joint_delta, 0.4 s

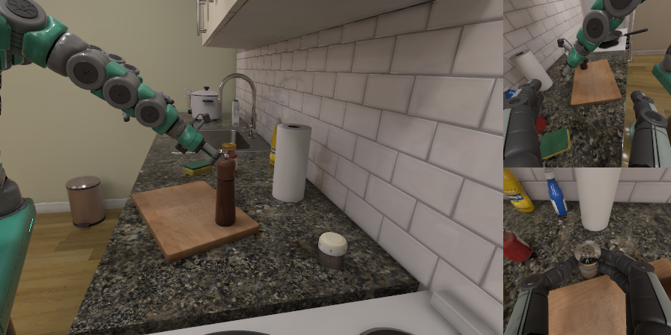R joints -13 3 -20 31 60 2 78, 662 -103 123, 75 -13 -64, -17 -99 0, 28, tips 0 -22 145, 12 23 146, -12 24 147. L joints 5 4 28 24 13 26 -27, 518 140 242, 11 -92 -38, -96 -1 -27, 126, tips 0 75 145, 12 -74 147, -12 -74 147. Camera 335 -809 380, 49 80 -33, 86 -51 4

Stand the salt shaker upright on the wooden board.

R380502474522552492559485t500513496i500491497m500488497 L500500500500500500500500
